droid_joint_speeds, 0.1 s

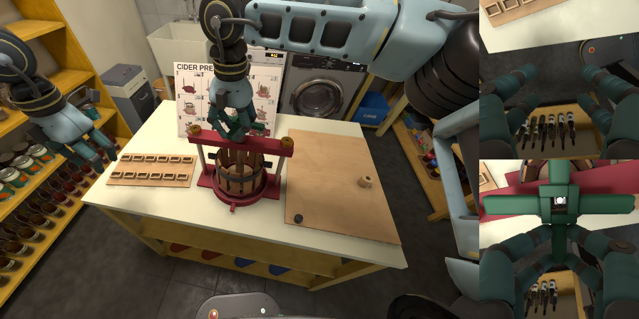R joints 117 14 -100 81 -64 91 0, 469 -11 1129, -1 0 -100, -43 -90 0, 10, tips 19 -13 130, 19 13 130, -19 13 130, -19 -13 130. L joints 104 70 -85 112 -79 105 -70, 421 301 1105, 0 0 -100, -40 -91 0, 43, tips 19 30 131, 19 -30 131, -19 -29 131, -19 29 131. Torso joints 726. Base. Head -4 50. Camera 131 -4 1421, 64 -5 -77, -7 -100 0

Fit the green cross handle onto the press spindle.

[0.00, 0.00, 0.00, 0.00, 0.00, 0.00, 0.00, 1.00, 0.000, 0.000, 0.000, 0.000, 0.000, 0.000, 0.000, 0.000, 0.000, 0.000, 0.000, 0.000, 0.00, 0.00, 0.00, 0.00, 0.00, 0.00, 0.00, 0.61, 0.000, 0.000, 0.000, 0.000, 0.000, 0.000, 0.000, 0.000, 0.000, 0.000, 0.000, 0.000, 0.000, 0.000, 0.000, 0.00, 0.00, 0.00]
